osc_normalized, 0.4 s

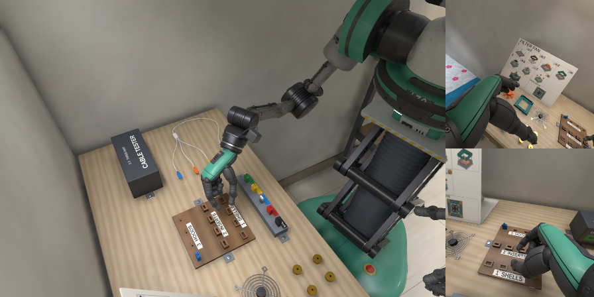R 582 -178 70, 15 53 -84, 96 -29 -1, 10, tips 15 29 124, 16 65 125, 6 43 74, -10 40 65, -21 39 59. L 471 193 283, 45 -66 -60, -81 -59 4, 96, tips 15 12 123, 21 -106 124, 4 -106 125, -13 -107 122, -28 -104 102. Base. Camera 847 171 737, -42 -55 -73, -78 63 -2

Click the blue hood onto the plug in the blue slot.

[0.505, 0.196, -0.012, -0.234, 0.064, 0.022, 0.78, 0.000, 0.000, 0.000, 0.000, 0.000, 0.000, 0.000, 0.000, 0.000, 0.000, 0.005, 0.007, 0.000, 0.000, 0.000, 0.000, 0.000, 0.000, 0.000, 0.000, 0.000, -1.00, 0.000, 0.000, 0.000, 0.000, 0.000, 0.000, 0.000, 0.000, 0.000, 0.000, 0.000, 0.000, 0.000, 0.000, 0.000, 0.000, 0.000, 0.000]
